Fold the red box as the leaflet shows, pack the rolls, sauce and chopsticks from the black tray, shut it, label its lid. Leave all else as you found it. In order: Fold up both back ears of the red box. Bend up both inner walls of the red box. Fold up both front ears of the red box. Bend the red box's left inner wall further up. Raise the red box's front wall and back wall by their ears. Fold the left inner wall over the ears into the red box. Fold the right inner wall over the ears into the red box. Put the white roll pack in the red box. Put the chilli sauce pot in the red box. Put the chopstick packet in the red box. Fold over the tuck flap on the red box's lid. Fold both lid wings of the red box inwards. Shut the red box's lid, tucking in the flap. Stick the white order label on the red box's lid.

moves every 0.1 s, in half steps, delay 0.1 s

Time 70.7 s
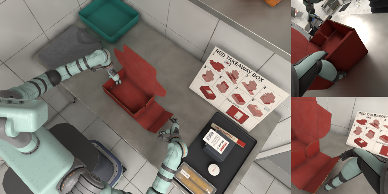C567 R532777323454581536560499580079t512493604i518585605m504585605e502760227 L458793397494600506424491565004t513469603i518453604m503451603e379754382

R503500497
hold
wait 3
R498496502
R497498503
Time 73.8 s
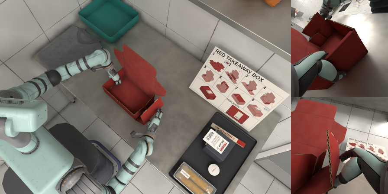C567 R514782342498565576565443551067t512501605i517580606m504581605e457784240 L458793397494600506424492565004t513469603i518453604m503451603e379754382

R471472530476486487500t503529493i500478498m500487499e540494521
R468476532472484486500t502513495i500487498m500494499e553490522 Lt503479491
R469482530470482487500t501496500i500497499m500501500e553488528
R471488528470480487500t499477505i501508500m500508501e550488533
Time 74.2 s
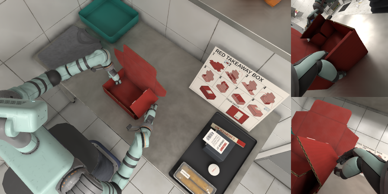C567 R509776348500577564553446565017t513535600i517562606m504567604e465783245 L458793397494600506424491565004t513469603i518453604m503451603e379754382

R476492525472478488500t499468504i501515500m500511501
R479494522472476488500t499487502i501501500m500495501
R484496517474474486500t500492499i501501499m500497500
R487500513476474487500t500493500i501503500m500502500
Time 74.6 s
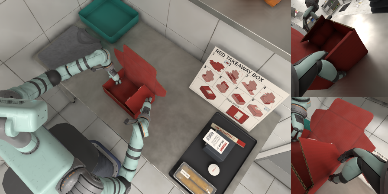C567 R503775353499589546537458583051t513510605i517573606m504574605e476780252 L458793397494600506424491565004t513469603i518453604m503451603e379754382

R487506512476474489500t500489500i500510500m501508500
R491510512474472490500m501508500
R494514511474472490500i499503499m501505500
R496518509475472492500t500501500i500498500m500497501
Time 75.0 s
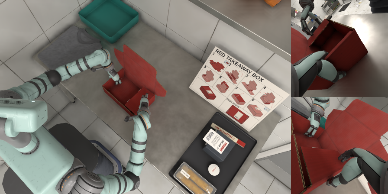C567 R501775355501596529515472595065t513501605i518578606m503580605e487774257 L457793397494600506424491565004t513469603i518453604m503451603e379754382

R498520508479472493500t500503500m500497500
R499520506483470494500t501514500i500491501m500492500
R498520502486468497500t501526498i499484500m500489500
R500522500488468497500
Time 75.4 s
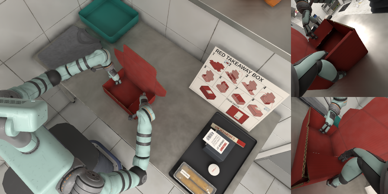C567 R500780356502599513493487599060t512504605i518575606m504579605e494768262 L458793397494600506424491565004t513469603i518453604m503451603e379754382

R500520500494466499500t502518497i500487498m500486499e510488512
R500518500498464500500t503521495i500486497m500484498e506492510
R500516500502464500500t504521494i500486496m500486498
R500516500504468501500t504522493i500489497m500489499
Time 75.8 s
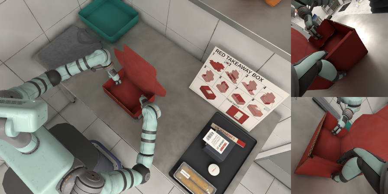C567 R501784356502600509470492595032t511519604i517560605m504568604e498765263 L458793397494600506424491565004t513469603i518453604m503451603e379754382

R502518498503468503500t504522493i500490497m500491499
R503520497502464502500t503523493i500490498
R505522495502462502500t503521493i500489497
R505524495499464504500t502522492i500486496m500492498
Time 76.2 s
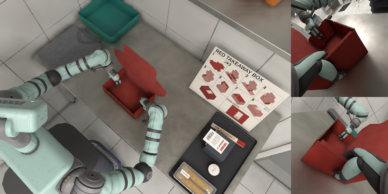C567 R502787355498599511444490582016t513526602i517553603m503557604e500763265 L457793397494600506424491565004t513469603i518453604m503451603e379754382

R502522498492476500500t502521492i499485495m500492498
R500518502486490497500i499484494m500492498
Rt502520491m500494499
R498512502496500499500t502520491i500487495m500495499
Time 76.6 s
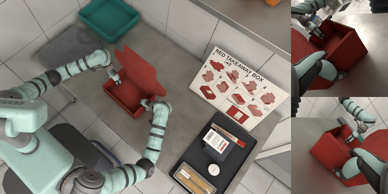C567 R503789354496600506430493571004t514533601i517549603m503551602e503759269 L457793397494600506424491565004t513469603i518453604m503451603e379754382

Rt502521489i500486494
Rt502522489m501495498
R498512502498502500500t503523488i500485493
hold
hold
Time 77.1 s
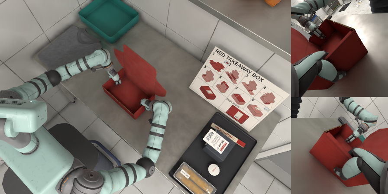C567 R503789354496600504430494571003t514533601i516549603m504550603e503758270 L457793397494600506424491565004t513469603i518453604m503451603e379754382

R498520502t502520490i501486495
R496528501t501515494i502490497m500497499
R495536503t501511496i502493498m500499500 L498506500
R495536503t501508497i501495498m499500500
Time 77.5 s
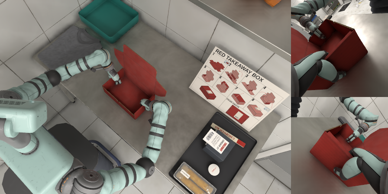C567 R503790354496600504430494571003t514533601i516549603m504550603e502759270 L457793397494600506424491565004t512469603i518453604m503451603e379754382

R496534501t501507498i500497499m500501500
R496536499t501506499i500499500m500501501
R496536499t501506499m500502501
R498532498t501506498i500500501 Li498512494m501502499
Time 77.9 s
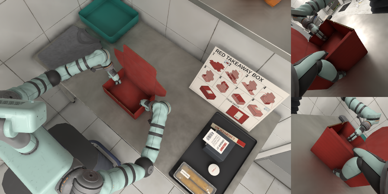C567 R503793355497600504430495571007t513529603i517548603m504551603e501759270 L457793397494600506424492565004t512469603i518453604m503451603e379754382

Rt501506498i500501500
Ri500501500
hold
Rt501508498i500498500m500498500 Li501511496
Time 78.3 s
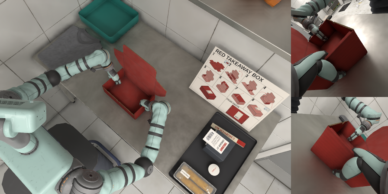C567 R503793355497600504430495571009t513528603i517548603m504552604e501759271 L457793397494600506424492565004t512469603i516453604m504451603e379754382

Ri500498500
hold
R498524498t500505499i500501500m500501500 L502502500i500512495
R498518498t500499500i500506501m500504501 L502498500500502500500
R498512498t500494501i500509502m500506501
R499506496t500494501m500505501
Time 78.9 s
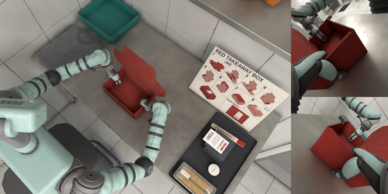C567 R503793355497600504430495571012t513527603i517551604m504553604e501760270 L457793397494600506425492565004t513468603i518452604m504450603e379754382

R499500496t500495501
R498496498
Rt500499500
R498494498t500498500i500502500m500502500e493504505
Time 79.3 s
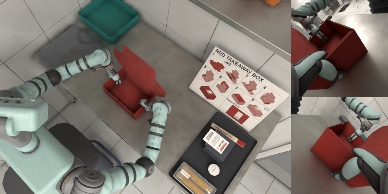C567 R503793355496600503430495571022t513522604i517556605m504556605e502759270 L457793397494600506425492565004t513468603i518452604m504450603e379754382

R498474498t500496500i500504500m500504500
R498450500
R498430500
R499418496t500498500i500502500m500502500 Lt502486494i499509497m500501500
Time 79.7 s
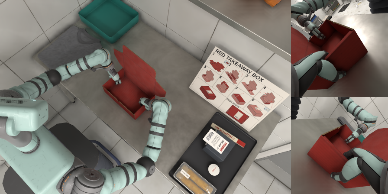C567 R503785355496600504430495571028t513519604i517560605m504560605e503758270 L458793397494600506425492565004t513468603i518452604m504450603e379754382

R492422490t500493500i500507500m500507500 Lt502485493i498510496
R486436481t500488500i500512500m500512500 Lt503482492i498512495m500502499
R499454457500510500500t500484500i500516500m500516500 Lt503480491i499513495m500503499
R520470435498520498500t500482500i500517500m500517500e518500436
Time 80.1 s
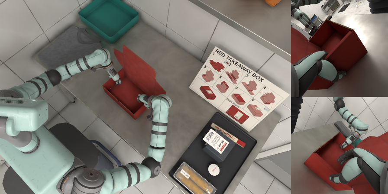C567 R501771353497600504430495571041t513513604i517566605m503567605e509752269 L458793397494600506425492565005t513468603i517452604m504450604e379754382

R540488421498528498500t500482499i500516499m500518500e512508419 Lt503479491i500514495m500505499
R554502414498534498500i500512499e506508407 Li500514494
R558508412498538498500e501506404
R558508414498538498500e493502408
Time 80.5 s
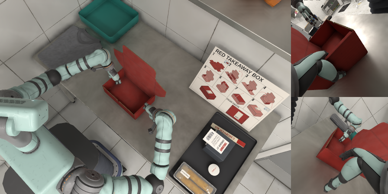C567 R511768334500600504449497586080t512491604i518589604m503589605e512753251 L458793397494600506425492565004t513469603i518453604m504451604e379754382

R557508416497536495500e490500416
R555508418497536495500e485498419
R553506417497538495500e482498424
R553506417497538495500e477496429
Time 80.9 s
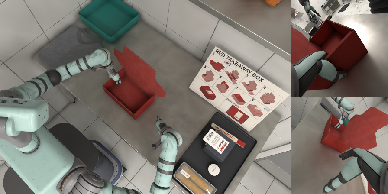C567 R524770316504600502475499597080t512490603i517588605m503590605e509753231 L458793397494600506425492565004t513469604i519453604m504451604e379754382

R554506420499536496500e475496435
R554506422499536496500e474496441
R552506419497538495500e473498447
R554506420497538495500e469500452
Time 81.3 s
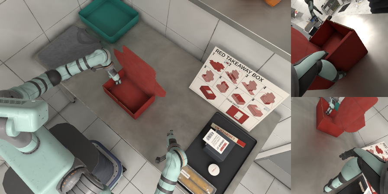C567 R536772298507600500503500600080t512490603i517588605m503590605e503752215 L458793397494600506425492565004t513469604i519453604m504451604e379754382

R554508420497538495500e470500459
R554508420497538495500e471500465
R555506418497538495500e474502470
R557506416497538495500e475502474
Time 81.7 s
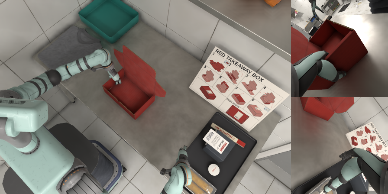C567 R548774280509600496532501595080t512490603i517588605m503590605e497752205 L458793397494600506425492565004t513469604i519453604m504451604e379754382

R558508414499538496500e478504479 Lt504478490m499504498
R557508416499536496500e481504484
R548506429497530495500e488504491
R536502447497524497500
